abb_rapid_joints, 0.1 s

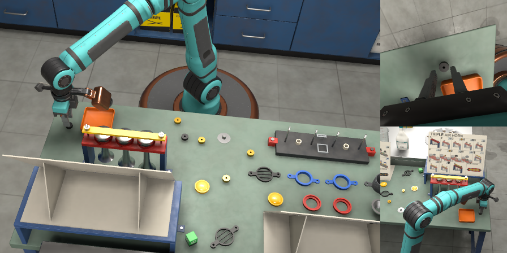R joints 50 8 101 0 72 -135, 486 -506 47, 0 1 -100, -100 9 0, 31. Camera 1609 -147 1374, -64 4 -77, 0 100 5
MoveAbsJ [50.1,7.6,100.8,0.3,71.6,-135.0], vmax, fine, tool0;
g_MoveTo 30.8;

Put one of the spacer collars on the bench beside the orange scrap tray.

MoveAbsJ [49.1,6.6,95.3,-0.1,77.8,-133.9], vmax, fine, tool0;
